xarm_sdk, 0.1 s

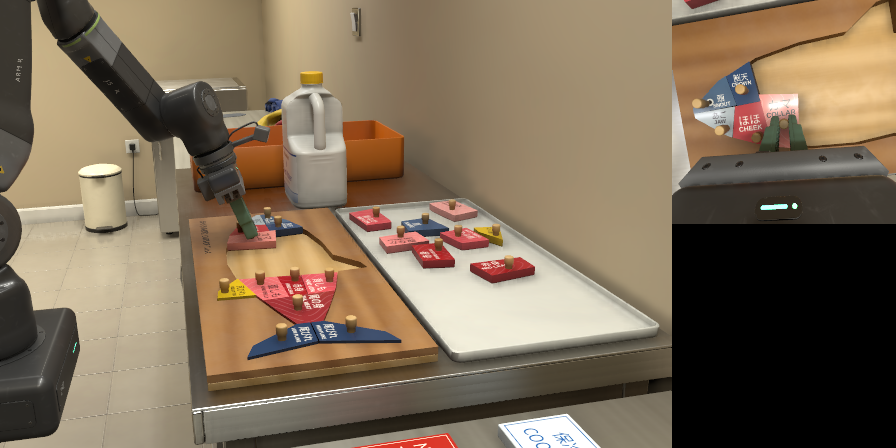R 462 160 43, 36 -1 -93, -4 -100 0, 12. Base. Camera 372 -1033 417, 19 94 -30, 98 -20 -2
arm.set_servo_cartesian([462.0, 160.3, 42.6, -180.0, -20.8, -2.4])
arm.set_gripper_position(96)
base.move(0.0, 0.0, 0.0)

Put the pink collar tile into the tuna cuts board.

arm.set_servo_cartesian([462.1, 160.4, 42.5, -179.8, -20.8, -2.4])
arm.set_gripper_position(212)
base.move(0.0, 0.1, 0.0)
